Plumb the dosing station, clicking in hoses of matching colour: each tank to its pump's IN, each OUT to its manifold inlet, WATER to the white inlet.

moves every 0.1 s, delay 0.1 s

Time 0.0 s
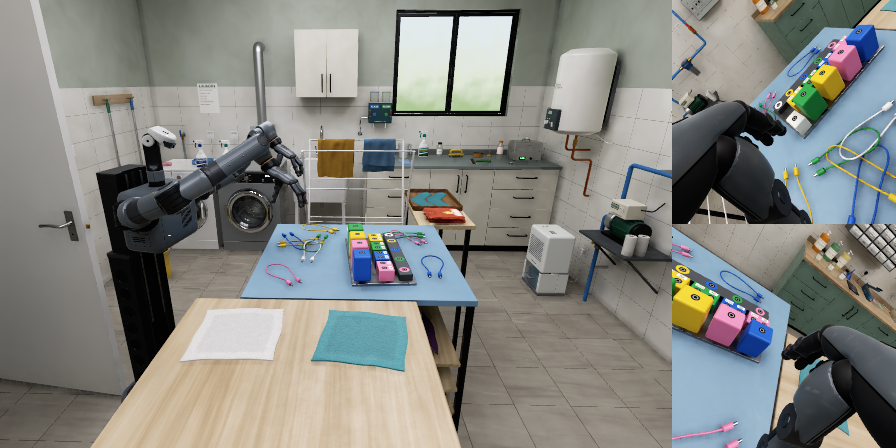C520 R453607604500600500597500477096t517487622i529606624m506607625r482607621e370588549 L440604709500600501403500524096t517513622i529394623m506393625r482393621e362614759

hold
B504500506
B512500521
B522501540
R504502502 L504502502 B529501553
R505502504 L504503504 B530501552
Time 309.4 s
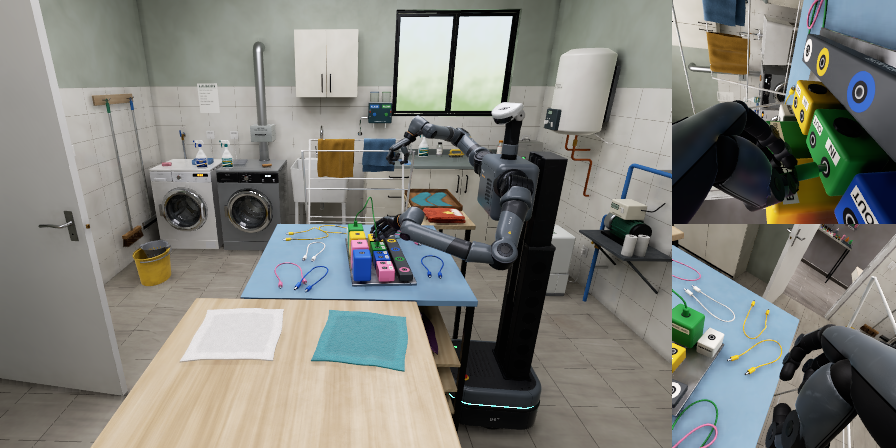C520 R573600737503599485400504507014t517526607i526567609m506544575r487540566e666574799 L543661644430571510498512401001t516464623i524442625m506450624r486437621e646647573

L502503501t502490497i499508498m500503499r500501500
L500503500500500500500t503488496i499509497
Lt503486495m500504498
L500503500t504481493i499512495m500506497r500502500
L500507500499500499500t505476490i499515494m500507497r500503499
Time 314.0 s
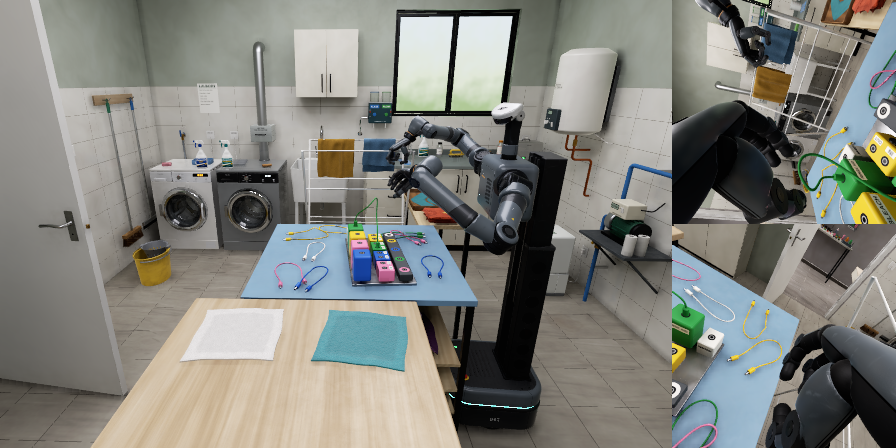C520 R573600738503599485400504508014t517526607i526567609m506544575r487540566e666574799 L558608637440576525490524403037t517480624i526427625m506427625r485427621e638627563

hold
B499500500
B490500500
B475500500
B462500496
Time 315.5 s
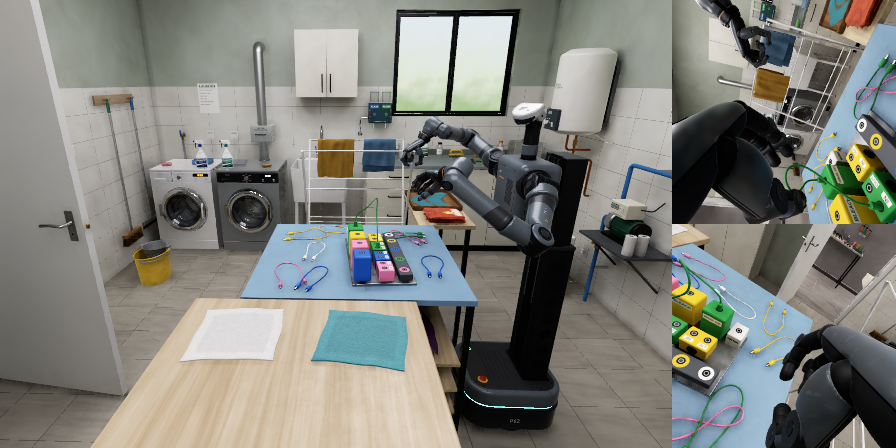C520 R589599726504599486400504500014t517526607i526567609m506544575r487540566e679574795 L582608625438576520498524403037t517480624i526427625m506427625r485427621e665627558

L497502500 B507502557
R496502500 L497502500 B509502563
B510502568
L502499499500499500500 B510502573
B510502577
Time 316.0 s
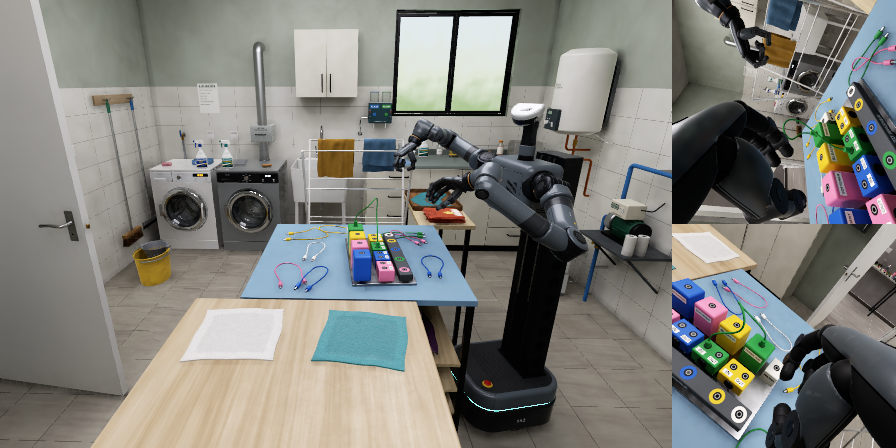C520 R575600694507599487403504476014t517526607i526567609m506544575r487540566e648574783 L592608594435576505521524405037t517480624i526427625m506427625r485427621e688628549

L501500499 B510502579
B510502581
R500500500 B511502580
B511502580
B510502577
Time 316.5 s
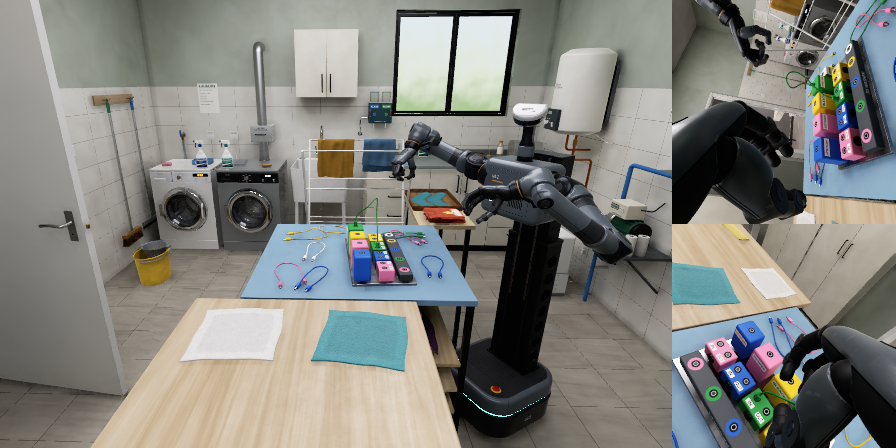C520 R569600649511599490415504448014t517526607i526567609m506544575r487540566e612574757 L616608559437576485549524416037t517480624i526427625m506427625r485427621e721627545

B510502574
B509502570
B508502566
B508502560
B507502553
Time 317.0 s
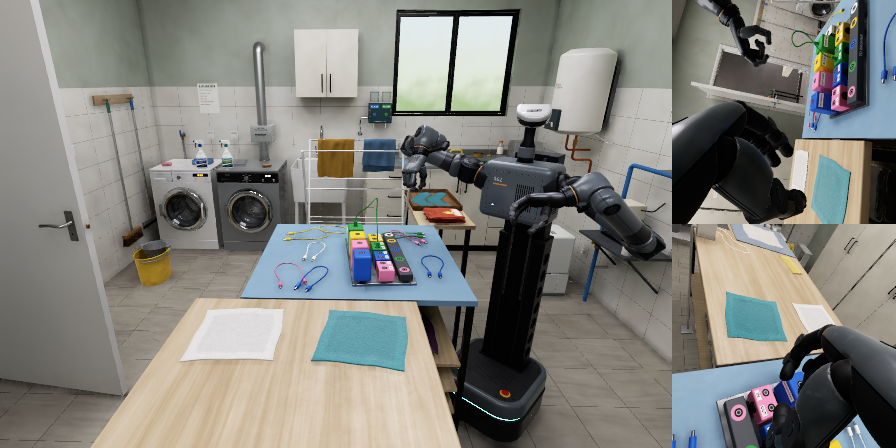C520 R576600610513599493432504427014t517526607i526567609m506544575r487540566e588574724 L645608536443576468570524432037t517480624i526427625m506427625r485427621e751627551

R500500501 B506502545
B504502538
L499499502 B503502531
B502502522
R499500502 B502502513
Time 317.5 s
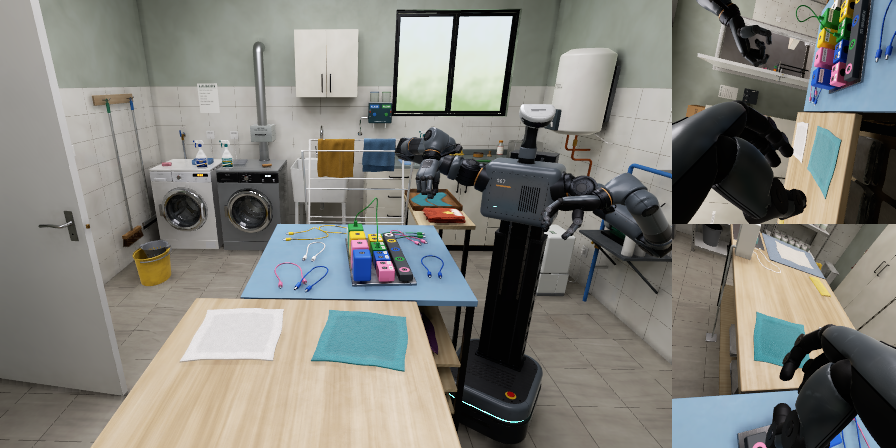C520 R584600589514599495444504418014t517526607i526567609m506544575r487540566e578574702 L663608527449576460579524444037t517480624i526427625m506427625r485427621e767627558

L499500501500501500500
R499500501
hold
hold
hold
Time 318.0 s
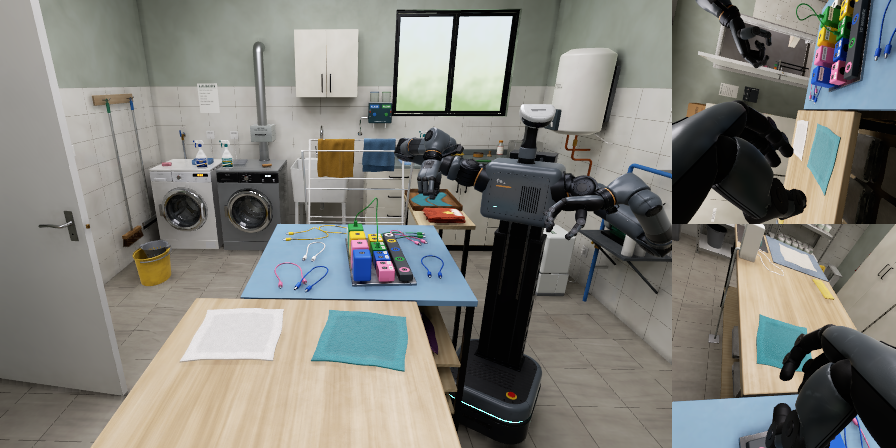C520 R584600588514599495445504417014t517526607i526567609m506544575r487540566e577574699 L664608526449576460579524444037t517480624i526427625m506427625r485427621e769627559

L500500499
hold
hold
hold
hold
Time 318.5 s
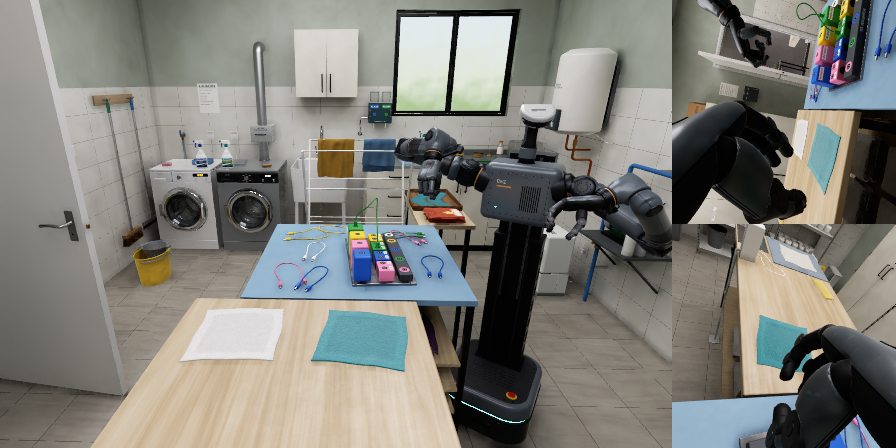C520 R584600588514599495445504417014t517526607i526567609m506544575r487540566e577574699 L665608526449576460579524444037t517480624i526427625m506427625r485427621e769627559

R496502505500501500500 B500500500
R489505510500502500500
R480510519500504500500
R471515528500506499500
R467517533499507499500
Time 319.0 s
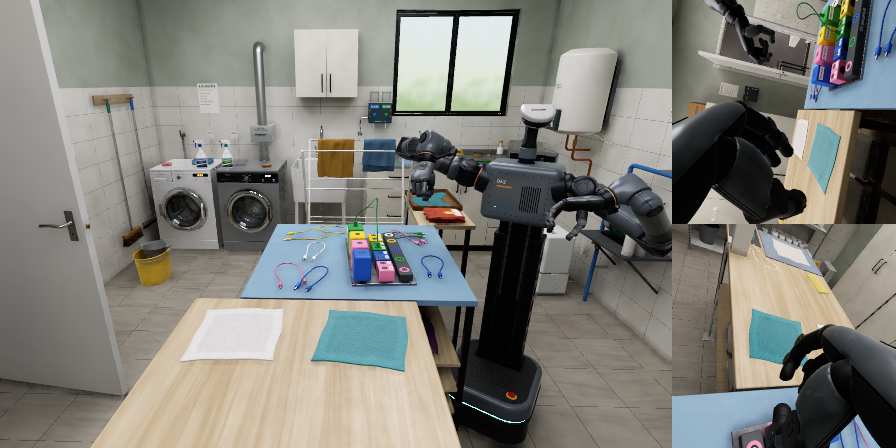C520 R578603593514599495441504419014t517526607i526567609m506544575r487540566e579573705 L664608525449576460579524444037t517480624i526427625m506427625r485427621e769627558

R465517534499507500500
R465517534500507500500
R465517533500507500500
R465518533500507500500
R464518534500507499500
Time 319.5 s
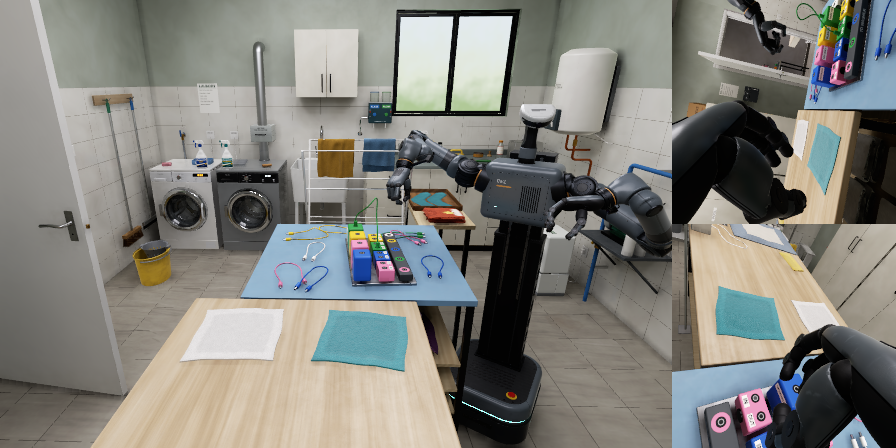C520 R558612612514599492431504428014t517526607i526567609m506544575r487540566e592568721 L665608526449576460579524444037t517480624i526427625m506427625r485427621e769627559

R464517534500507499500
R464517534500507500500
R464518534500508500500e509499507
R464517533500508500500
R465517533500507500500
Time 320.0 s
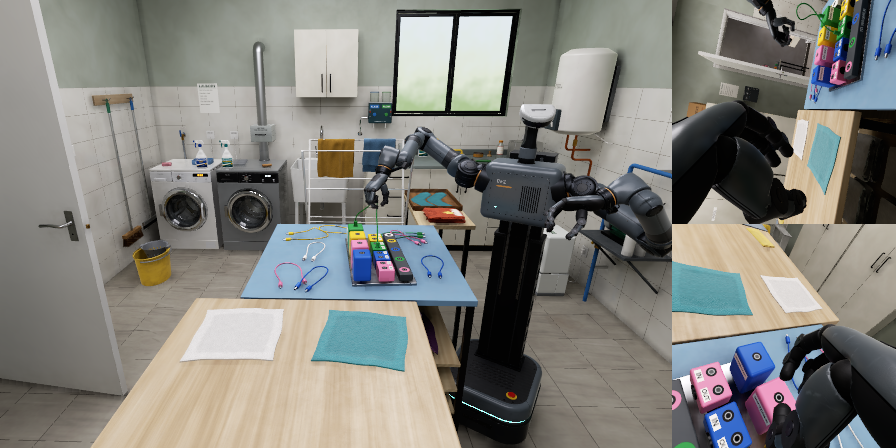C520 R538622630514598489422505438014t517526607i526567609m506544575r487540566e600565727 L665608526449576460579524444037t517480624i526427625m506427625r485427621e769627559

R465518534500507500500
R464518534500507500500
R463518535499508500500
R461520537499508500500
R459521538500508500500
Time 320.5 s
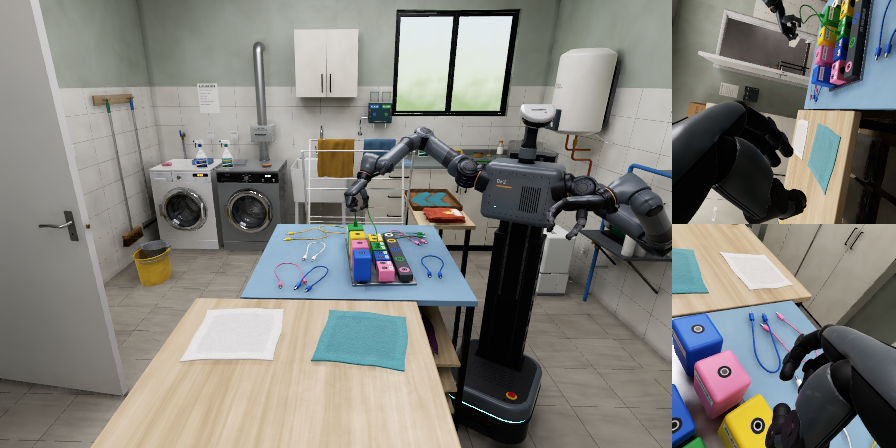C520 R518632648514598486414505450014t517526607i526567609m506544575r487540566e600565727 L665608526449576460579524444037t517480624i526427625m506427625r485427621e769627559

R460523538500507500500
R461524537500507500500t500499501
R464525535500506500500
R468525532500505500500
R472525528500504500500
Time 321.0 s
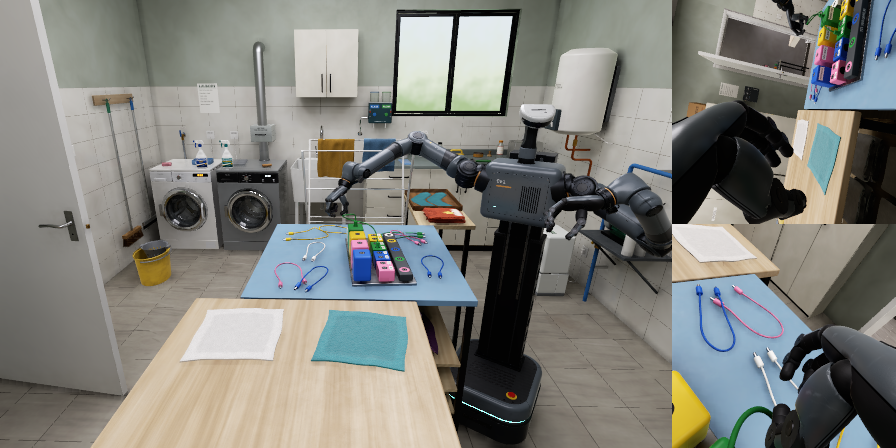C520 R497646668513598485408506460014t517525608i526567609m506544575r487540566e592570723 L664608526449576460579524444037t517480624i526427625m506427625r485427621e769628559

R474525525500503501500
R476527524500502501500
R478530523500502500500
R478532523
R479533522
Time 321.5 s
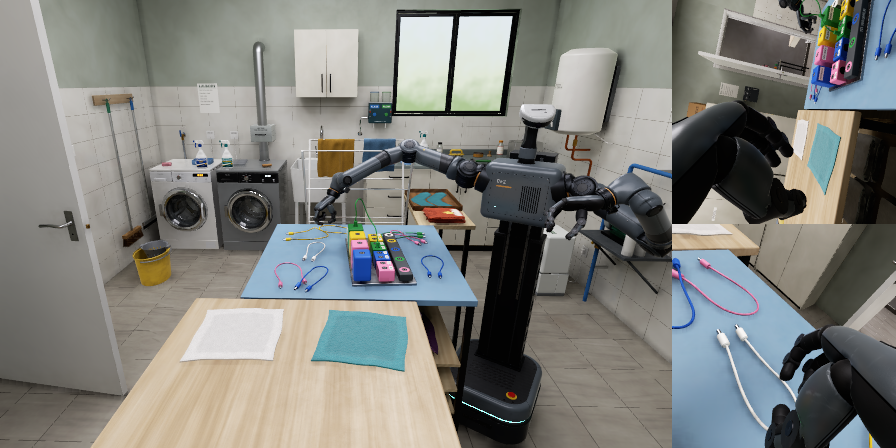C520 R484661681513598483407506464014t517525608i526567609m506544575r487540566e583578715 L665608526449576460579524444037t517480624i526427625m506427625r485427621e769627559

R483527518501500501500
R488518512
R494508507
hold
hold
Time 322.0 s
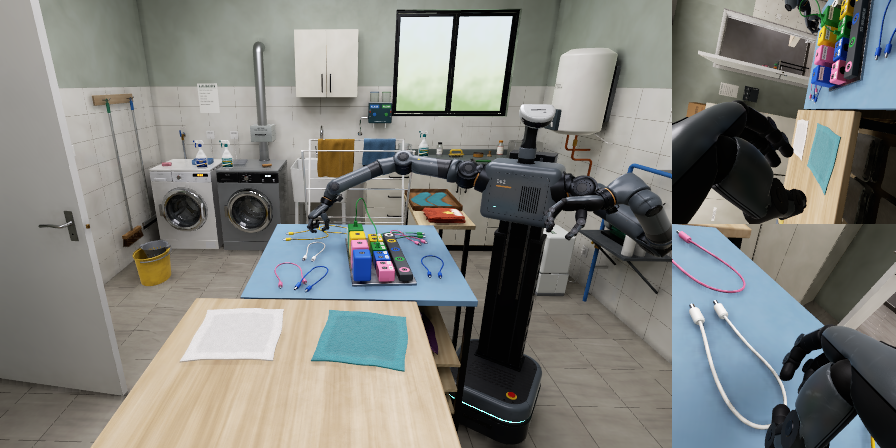C520 R477671688512598484407506464014t517525608i526567609m506544575r487540566e576590706 L664608526449576460579524444037t517480624i526427625m506427625r485427621e769627559

R500499500
R501501499
R508510493500503500500
R515518488500505500500
R517522487500504500500
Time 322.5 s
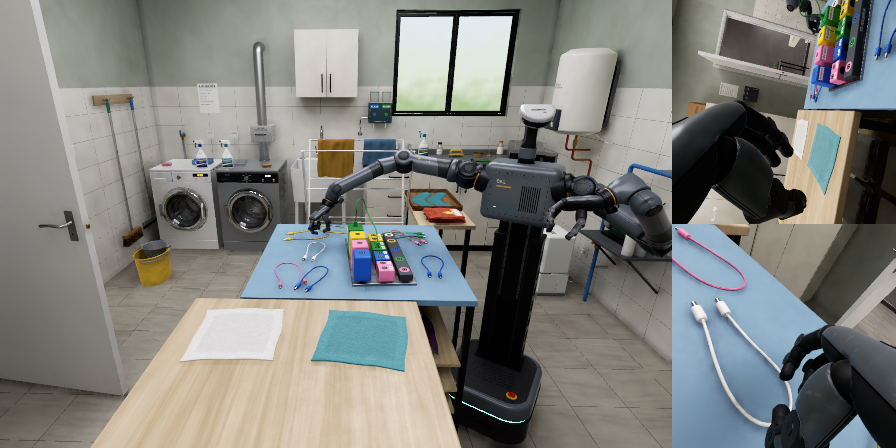C520 R479674686512598484406506467014t517525608i526567609m506544575r487540566e576589707 L664608526449576460579524444037t517480624i526427625m506427625r485427621e769627559

R513522490500503500500
R507521495500502500500
R502520498
R500516500
R500512500
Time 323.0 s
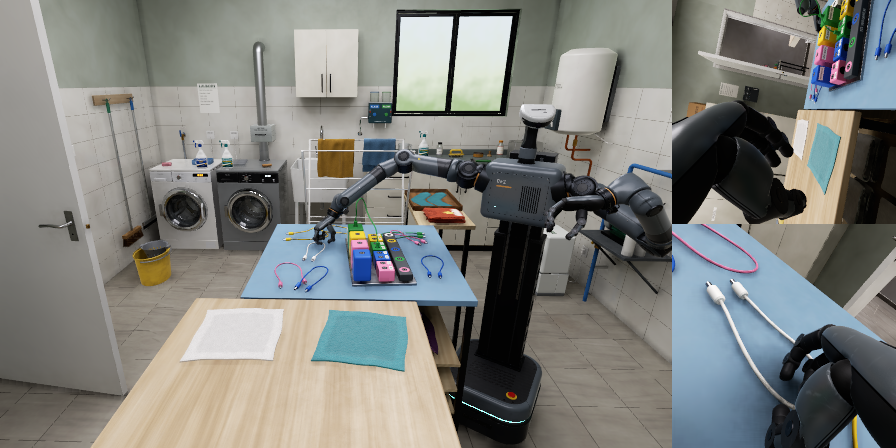C520 R484686683511598483404506471014t517525608i526567609m506544575r487540566e577589708 L665608526449576460579524444037t517480624i526427625m506427625r485427621e769627559

R500506500
hold
Rt500501499
hold
Rt500503499i500497500
Rt500505500i500496500
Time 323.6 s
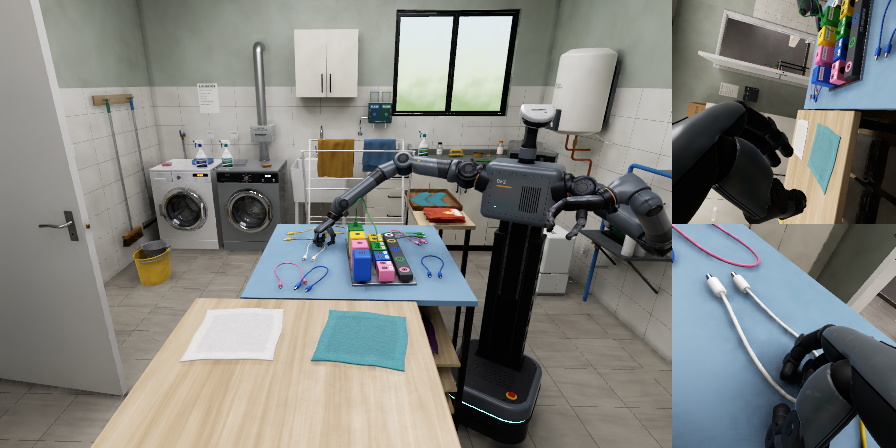C520 R484688683511598483404506471014t518526607i526567609m506544575r487540566e576591707 L665608526449576460579524444037t517480624i526427625m506427625r485427621e769627559

Ri500496500
Ri500496500
Ri500496500
Rt500501500i500496500
Rt500502500i500496500
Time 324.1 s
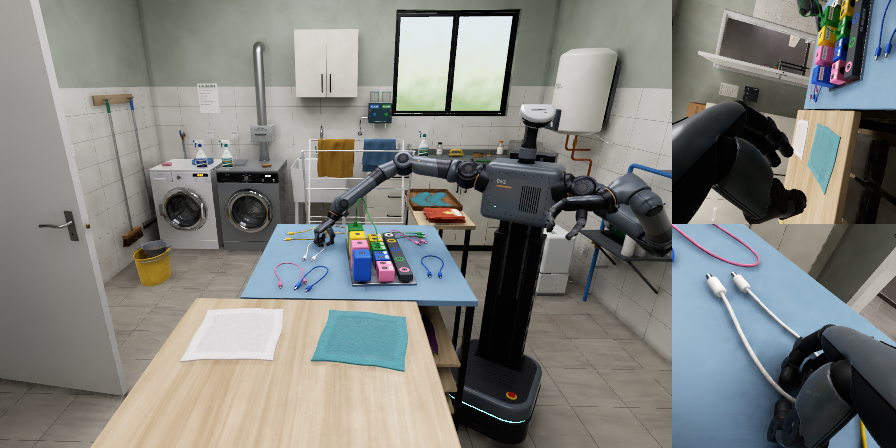C520 R484688683511598484405506471005t518531607i525561608m506544575r487540566e576591707 L665608526449576460579524444037t517480624i526427625m506427625r485427621e769627559

Rt500502500i500496500
Rt500503500i500496500
Rt500503500i500496500
Rt500504500i500496500
Ri500496500
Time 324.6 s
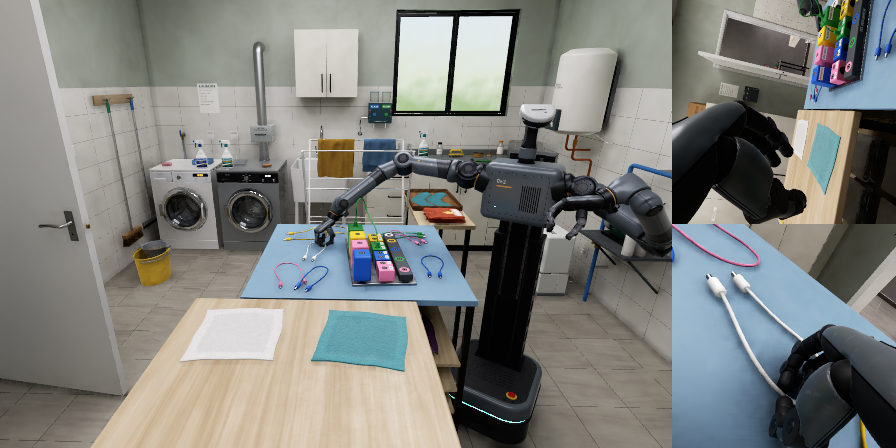C520 R484688683511598484405506471000t518534607i525555608m506544575r487540566e576591707 L665608526449576460579524444037t517480624i526427625m506427625r485427621e769627559

Rt500504500i500496500
Ri500496500
Rt500504500i500495499
Rt500505500
Rt500503499
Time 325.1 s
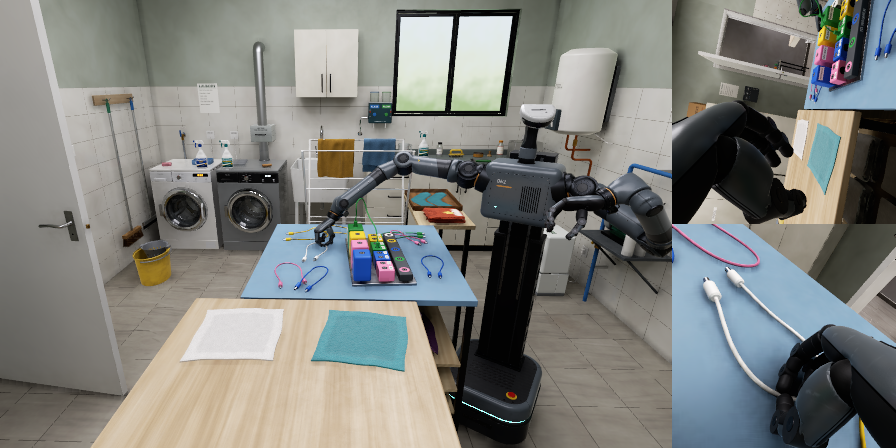C520 R484688683511598484404505471000t518536608i524551610m506544575r487540566e576591707 L665608526449576460579524444037t517480624i526427625m506427625r485427621e769627559

Rt501509495i499491494m500500498r500500498
Rt502515491i499486489m500500497r500500497
Rt502516490i499485488
R500501500t502516491m500500497r500500497
R500496500i499485489m500500497r500500497
R500490500m500500497
R500484500m500500497r500500497
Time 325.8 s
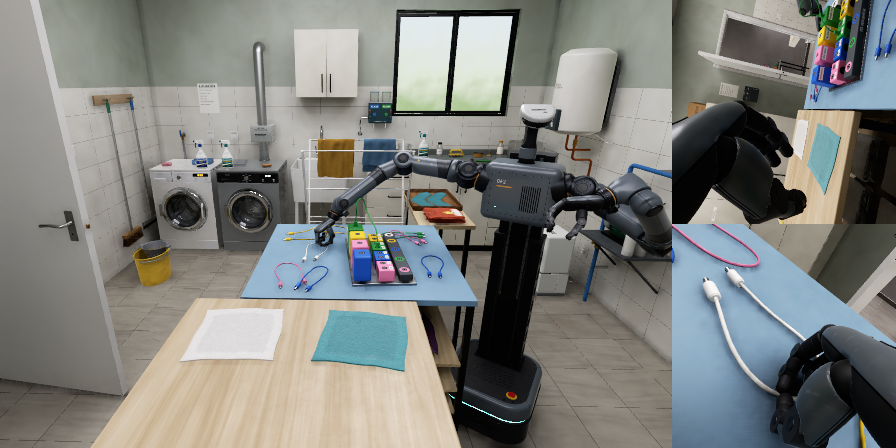C520 R484687683511598484405506471000t518537608i524551610m506544570r487540562e576591707 L665608526449576460579524444037t517480624i526427625m506427625r485427621e769627559

R501481500t501512494i499488492m500500497
R501479498t500508496i499492495m500500497r500501497
R502477496m500500497
R503465492499499500500m500500497r500501498
R504453490m500501498r500501499
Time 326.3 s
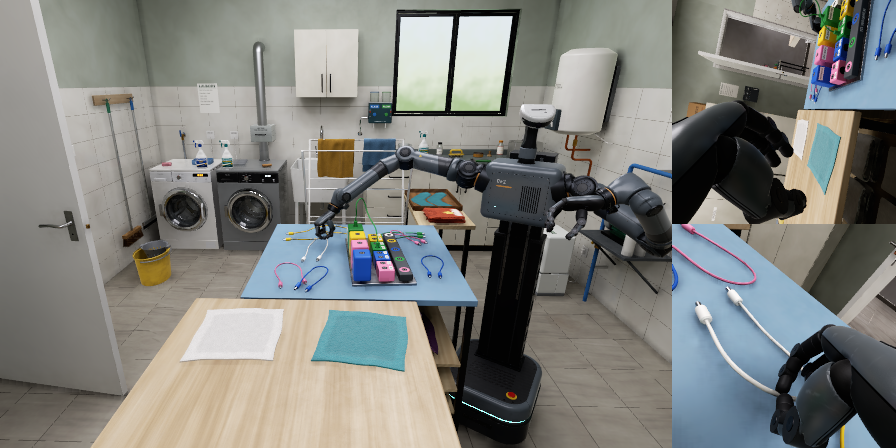C520 R484677682511598484404506471000t518537608i524551610m506544566r487541558e579585711 L665608526449576460579524444037t517480624i526427625m506427625r485427621e769627559

R505447489500499500500r500501499
R505448489500498500500t501510495i499490493r500501499
R503458491t501512494i499489492
R502471493t501513493i499487491
R501485496i499488492
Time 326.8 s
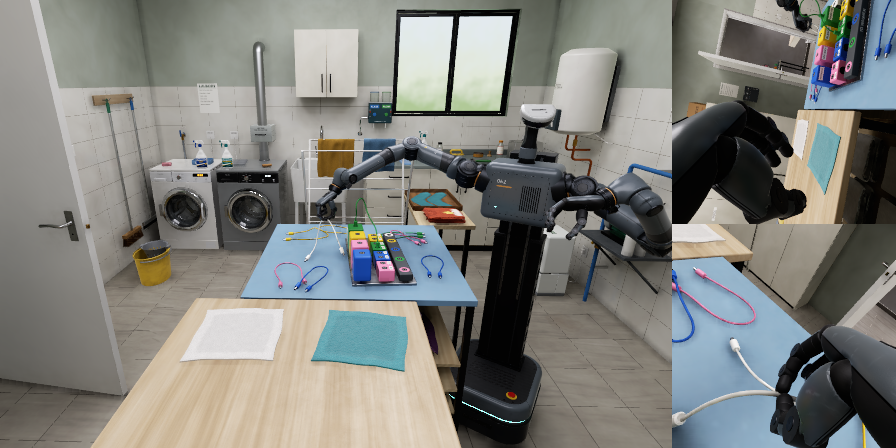C520 R486651677510598483405505469000t518537608i524551610m506545564r486543556e586575718 L665608526449576460579524444037t517480624i526427625m506427625r485427621e769627559

Rt500508496i499492495m500500499
hold
hold
hold
hold
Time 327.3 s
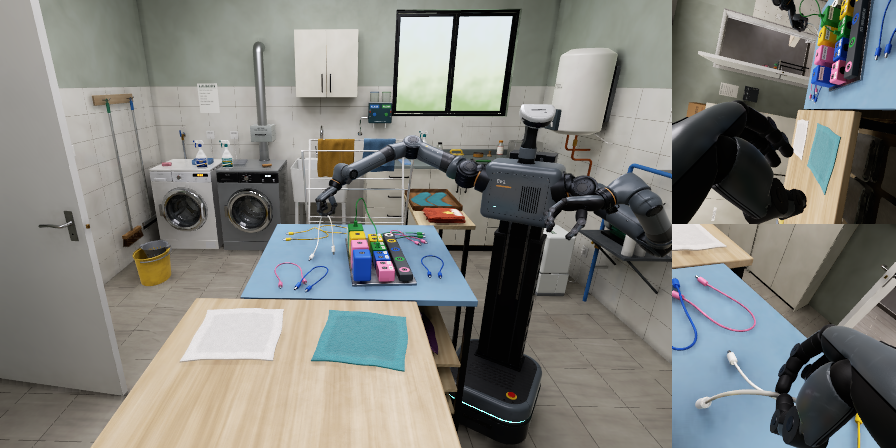C520 R486647676511598483405505469000t518536608i524551610m506545563r486543556e587574718 L665608526449576460579524444037t517480624i526427625m506427625r485427621e769627559

hold
hold
hold
hold
hold
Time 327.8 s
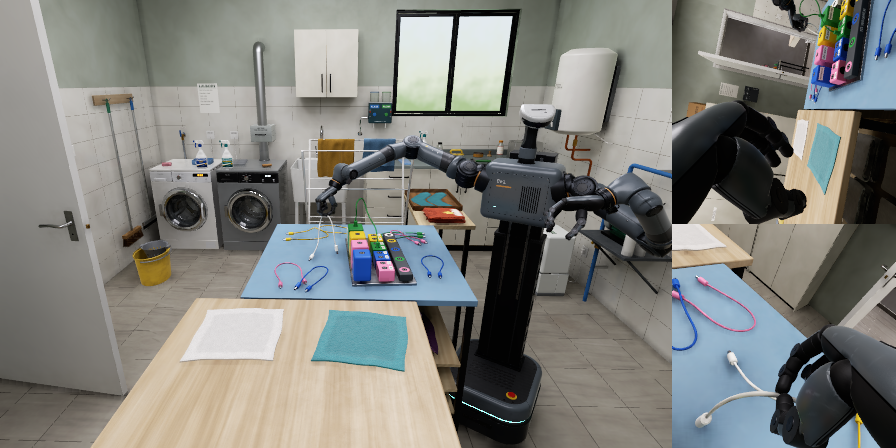C520 R486647676511598483405505469000t518536608i524551610m506545563r486543556e587574718 L665608526449576460579524444037t517480624i526427625m506427625r485427621e769627559

hold
R500498499
R501496498
R502492496
R502489495500499500500
